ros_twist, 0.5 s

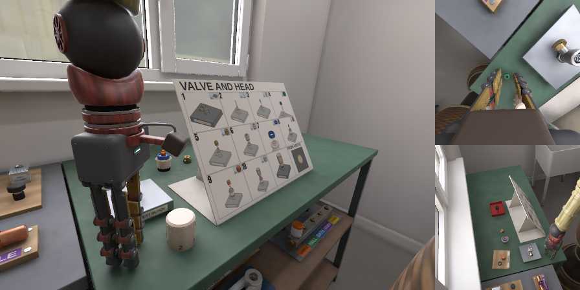R 463 -112 805, -1 0 -100, 37 -93 0, 30. Base. Camera 241 48 1046, 42 -85 -31, -89 -45 4

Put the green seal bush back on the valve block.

twist: {linear: {x: -0.001, y: 0.000, z: -0.005}, angular: {x: 0.00, y: 0.00, z: 0.00}}
gripper: {position: 0.000}
cmd_vel: {linear: {x: 0.000, y: 0.000}, angular: {z: 0.000}}
